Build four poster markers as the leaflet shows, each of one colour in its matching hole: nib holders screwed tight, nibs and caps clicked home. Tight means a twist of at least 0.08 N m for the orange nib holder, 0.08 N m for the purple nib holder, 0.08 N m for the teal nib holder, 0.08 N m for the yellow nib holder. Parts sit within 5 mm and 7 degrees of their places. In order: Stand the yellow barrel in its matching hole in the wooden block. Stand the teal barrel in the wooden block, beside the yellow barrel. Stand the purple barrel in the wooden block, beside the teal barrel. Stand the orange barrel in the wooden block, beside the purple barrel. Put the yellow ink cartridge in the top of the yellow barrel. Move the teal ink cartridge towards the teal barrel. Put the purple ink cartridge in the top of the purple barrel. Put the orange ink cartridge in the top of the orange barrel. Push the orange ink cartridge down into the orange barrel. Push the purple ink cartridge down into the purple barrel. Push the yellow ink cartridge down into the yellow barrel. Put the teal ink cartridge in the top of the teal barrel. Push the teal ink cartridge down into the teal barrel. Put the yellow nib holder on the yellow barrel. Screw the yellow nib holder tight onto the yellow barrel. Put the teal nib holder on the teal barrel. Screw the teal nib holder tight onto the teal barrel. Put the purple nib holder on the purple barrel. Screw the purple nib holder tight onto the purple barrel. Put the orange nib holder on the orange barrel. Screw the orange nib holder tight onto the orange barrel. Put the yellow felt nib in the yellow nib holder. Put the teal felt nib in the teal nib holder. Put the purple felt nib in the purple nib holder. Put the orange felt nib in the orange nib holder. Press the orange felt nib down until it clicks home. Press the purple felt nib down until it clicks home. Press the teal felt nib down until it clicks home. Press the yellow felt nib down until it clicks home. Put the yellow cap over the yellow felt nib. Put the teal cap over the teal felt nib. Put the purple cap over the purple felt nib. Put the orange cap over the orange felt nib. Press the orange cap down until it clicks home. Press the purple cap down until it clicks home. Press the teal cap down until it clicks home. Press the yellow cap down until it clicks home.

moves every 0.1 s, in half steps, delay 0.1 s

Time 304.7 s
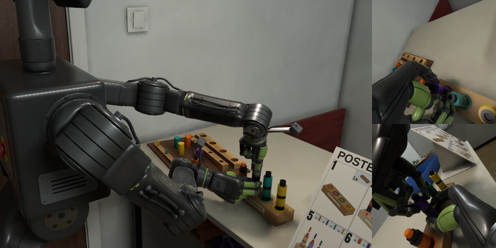C521 R555645508583527549551501414017t516530624i524563625m507562625r490543556l478541551e503621433 L557634507499600501471500404018t516471624i524437625m506438625r490460559l479460553e477579514

L494500502497602499500t501486496i499508498e445502598
L496500502500606500500t501484495m499508497r499499499l500499499
L498500501500606500500t501483495i499509498m499509497
L498500501500600500500i499509497r500499499e458496551
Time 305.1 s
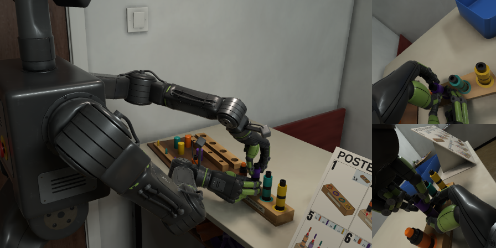C521 R555645508583527549551501414017t516530624i524563625m507562625r490543556l478541551e503621433 L556634508499600500413499450018t516470624i524437626m506438625r490459557l478458551e466579532

L498500501499588498500r500499499e473486535
L500500500497580499500i498510497r500498499
L501500502498576501500
L501500502500574500500
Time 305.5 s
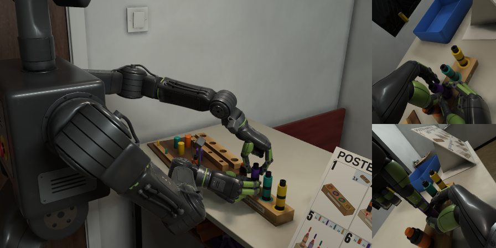C521 R555644508583527549551501414017t516530624i524563625m507562625r490543556l478541551e503621433 L556634508499600499401499513017t516470624i524437626m506439625r490457556l478458551e462577537

L500500500500572500500
L500500500500572500500
Rt504529488m498485493 L500500500502572499500
L499500498501568497500t500488497i499507498m500506498
